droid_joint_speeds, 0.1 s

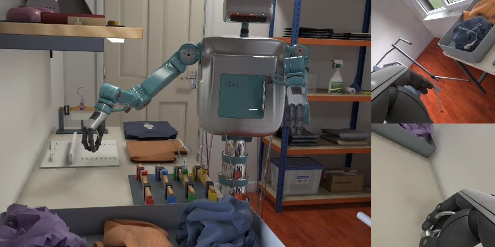R joints -1 45 23 96 33 -69 19, 418 -579 126, 1 -1 -100, 86 -50 1, 8, tips 15 34 124, 24 57 125, 6 58 125. L joints 44 -4 -17 103 -3 -107 17, 545 118 266, 0 0 -100, -100 0 0, 96, tips 15 12 123, 21 -106 124, 4 -106 125. Torso joints 376. Base. Camera 1883 -226 548, -98 -1 -21, -2 100 4

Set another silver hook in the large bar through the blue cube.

[0.46, -0.06, -0.61, 0.09, -0.08, -0.09, -0.05, 1.00, 0.000, 0.000, 0.000, 0.000, 0.000, 0.000, 0.000, 0.000, 0.000, 0.00, 0.00, 0.00, 0.00, 0.00, 0.00, 0.00, 0.00, 0.000, 0.000, 0.000, 0.000, 0.000, 0.000, 0.000, 0.000, 0.000, 0.000, 0.000, 0.000, 0.00]
